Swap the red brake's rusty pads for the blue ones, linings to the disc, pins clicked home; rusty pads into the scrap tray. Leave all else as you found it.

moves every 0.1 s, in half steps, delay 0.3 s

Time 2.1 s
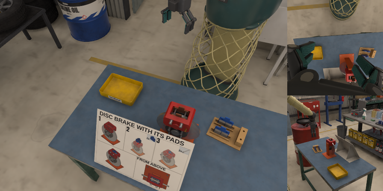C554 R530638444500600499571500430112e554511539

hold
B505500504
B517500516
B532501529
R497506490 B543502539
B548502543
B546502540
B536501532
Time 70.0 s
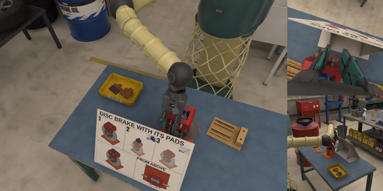C554 R517684346486594468408500540033e468630470

R496416487530500487540e538462461
R490424476541500484540e561464443
R492438475537500484540e562468444
R496456482526500489540e549476460
R496476493513500496526
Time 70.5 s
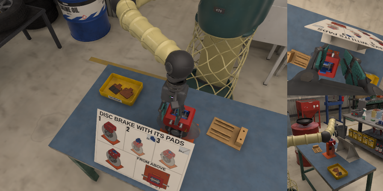C554 R517665345495599488408500540071e475620463

hold
hold
hold
hold
hold
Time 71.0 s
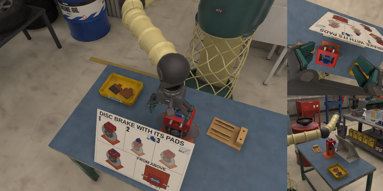C554 R516659343500600500408500540112e482617457

hold
hold
hold
hold
hold
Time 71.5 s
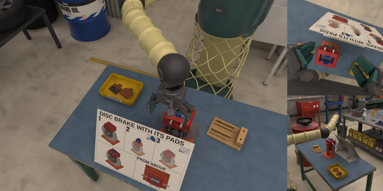C554 R516659343500600500408500540112e482617457

hold
hold
hold
hold
hold
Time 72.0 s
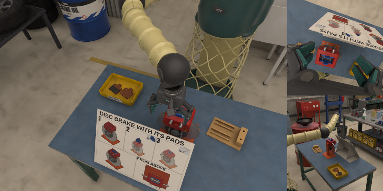C554 R516659343500600500408500540112e482617457

done
